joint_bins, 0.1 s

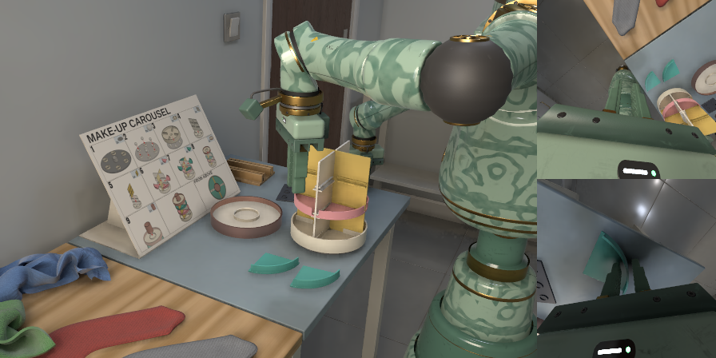R joints 39 45 -70 90 77 -84 -55, 393 -271 799, -1 0 -100, -83 -56 1, 21. L joints 108 87 -109 125 121 -104 -71, 330 399 1083, 0 -1 -100, 63 -78 0, 18. Torso joints 430. Base. Camera 33 1161 1440, 38 -84 -40, -90 -43 3

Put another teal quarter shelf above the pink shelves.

128 128 128 128 128 128 128 0 128 128 128 128 128 128 128 41 128 128 128 128
